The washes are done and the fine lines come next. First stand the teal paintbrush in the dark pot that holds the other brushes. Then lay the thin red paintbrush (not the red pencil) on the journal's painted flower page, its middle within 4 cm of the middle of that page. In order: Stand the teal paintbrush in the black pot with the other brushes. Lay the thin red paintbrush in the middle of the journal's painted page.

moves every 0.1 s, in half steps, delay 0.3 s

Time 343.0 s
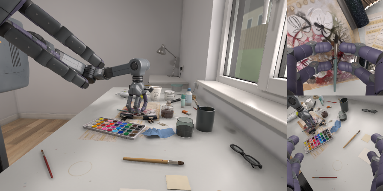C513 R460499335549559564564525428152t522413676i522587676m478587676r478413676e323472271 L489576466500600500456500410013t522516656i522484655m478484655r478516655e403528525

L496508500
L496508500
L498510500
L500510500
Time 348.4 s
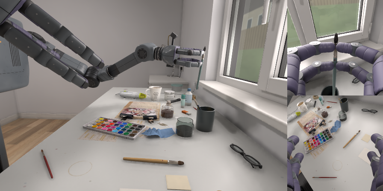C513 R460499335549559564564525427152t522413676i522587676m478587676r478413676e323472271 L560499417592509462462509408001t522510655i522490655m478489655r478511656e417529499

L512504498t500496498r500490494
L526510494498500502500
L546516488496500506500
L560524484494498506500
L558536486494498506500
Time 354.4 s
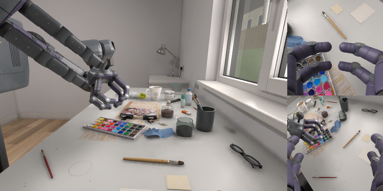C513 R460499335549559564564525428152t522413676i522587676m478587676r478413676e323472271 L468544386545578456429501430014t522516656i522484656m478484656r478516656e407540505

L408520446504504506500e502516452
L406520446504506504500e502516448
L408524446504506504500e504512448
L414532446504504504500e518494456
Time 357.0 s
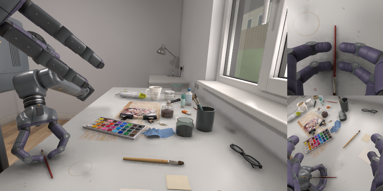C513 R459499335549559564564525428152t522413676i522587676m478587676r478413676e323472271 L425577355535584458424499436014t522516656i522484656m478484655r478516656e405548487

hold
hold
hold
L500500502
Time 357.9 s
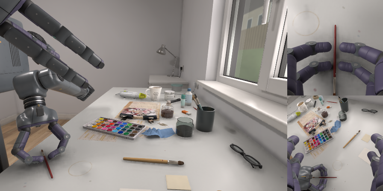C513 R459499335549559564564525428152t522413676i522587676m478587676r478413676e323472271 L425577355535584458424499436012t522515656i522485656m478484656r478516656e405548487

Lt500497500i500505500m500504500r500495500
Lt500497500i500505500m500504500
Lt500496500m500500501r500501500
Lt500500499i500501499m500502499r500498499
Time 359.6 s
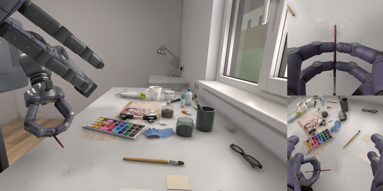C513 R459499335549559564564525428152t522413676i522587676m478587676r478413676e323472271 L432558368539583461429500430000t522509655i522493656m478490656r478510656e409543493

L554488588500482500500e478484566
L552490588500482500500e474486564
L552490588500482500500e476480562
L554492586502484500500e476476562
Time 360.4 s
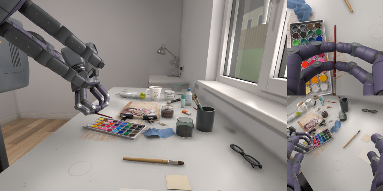C513 R460499335549559564564525428152t522413676i522587676m478587676r478413676e323472271 L457553410547584473451500413000t522509655i522493656m478490656r478510656e399534522

L554500588502482500500e468474546
L554504588500484500500
L554506588500484498500
L554508588500482498500
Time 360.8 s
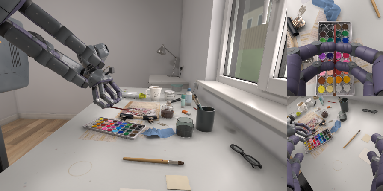C513 R459499335549559564564525428152t522413676i522587676m478587676r478413676e323472271 L467553427550584479461500408000t522509655i522493656m478490656r478510656e392529534

L552508588500482500500
L554508588502482500500
L554508588502484500500
L552510586500484500500
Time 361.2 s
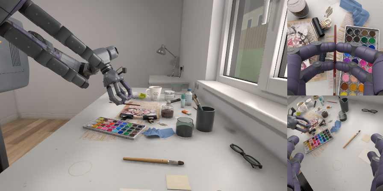C513 R459499335549559564564525428152t522413676i522587676m478587676r478413676e323472271 L479554447553584485473499404000t522509655i522493656m478490656r478510656e385522542

L548518582500484500500
L544530574500486498500
L530552550500490498500e486510502
L514568524
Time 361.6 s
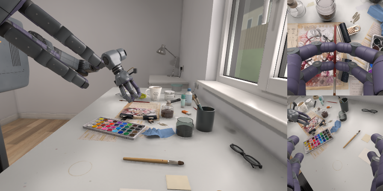C513 R459499335549559564564525428152t522413676i522587676m478587676r478413676e323472271 L491557466554584492485500401000t522509655i522493656m478490656r478510656e382518546

L504564506
L500548500
L498532498
L500518500500498500500
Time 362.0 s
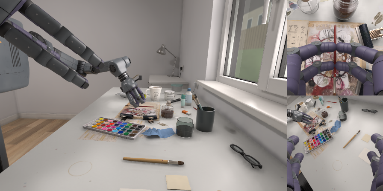C513 R460499335549559564564525427152t522413676i522587676m478587676r478413676e323472271 L495570473554584494490500401000t522509655i522493656m478490656r478510656e379521546

hold
hold
hold
Lt500500499i500501499m500502499
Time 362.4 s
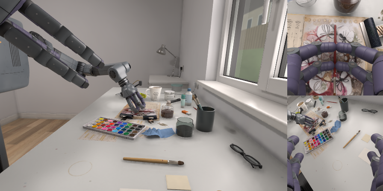C513 R460499335549559564564525428152t522413676i522587676m478587676r478413676e323472271 L495575473555584494490500400000t522509655i522493656m478490656r478510656e378522546

Lt500503500i500497499m500499499r500501499
Lt500506501i500492500m500495500r500505500
Lt500506501i500491501m500494500r500507500
Li500493501
hold
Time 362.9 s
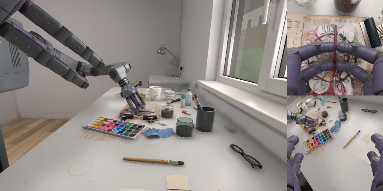C513 R460499335549559564564525428152t522413676i522587676m478587676r478413676e323472271 L495574473555584495490500400003t522512655i522490655m478489655r478511655e378522546

Lr500501500
hold
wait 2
L500470500t500508500i500492500m500492500r500508500
L498438500t500516500i500484500m500483500r500516500
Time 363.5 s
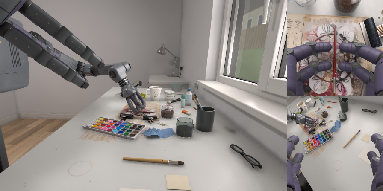C513 R459499335549559564564525428152t522413676i522587676m478587676r478413676e323472271 L495574473555584495490500400014t522517656i522484656m478484656r478516656e378522546

L490412500t500515501
L480400500m500490500
L476392502
L474394504
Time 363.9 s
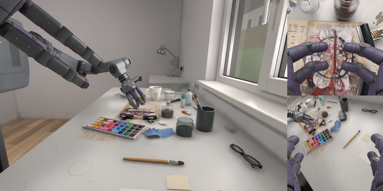C513 R460499335549559564564525428152t522413676i522587676m478587676r478413676e323472271 L494560473555583494490500400043t522532657i522470656m478469656r478530656e379519547

L472402502t500500499
L474412502
L482434502
L490460502
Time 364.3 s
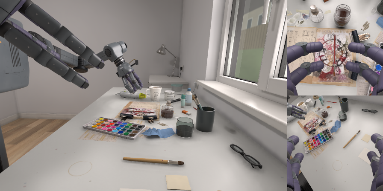C513 R459499335549559564564525428152t522413676i522587676m478587676r478413676e323472271 L489540473555583494490500400047t522533657i522468656m478467656r478532656e380511550

L496482502
hold
hold
hold
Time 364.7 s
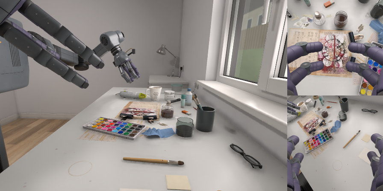C513 R460499335549559564564525428152t522413676i522587676m478587676r478413676e323472271 L486530474555584494490500400047t522533656i522468656m478467656r478532656e380508551

hold
hold
hold
hold
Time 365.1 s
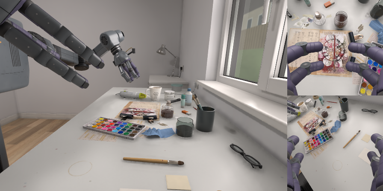C513 R459499335549559564564525428152t522413676i522587676m478587676r478413676e323472271 L486530474555584494490500400047t522533656i522468656m478467656r478532656e381509551

hold
hold
hold
hold
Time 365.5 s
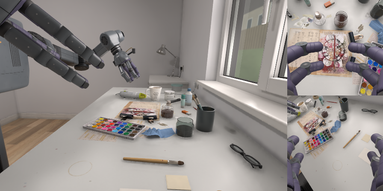C513 R459499335549559564564525428152t522413676i522587676m478587676r478413676e323472271 L486530474555584494490500400047t522533656i522468656m478467656r478532656e380509551

done
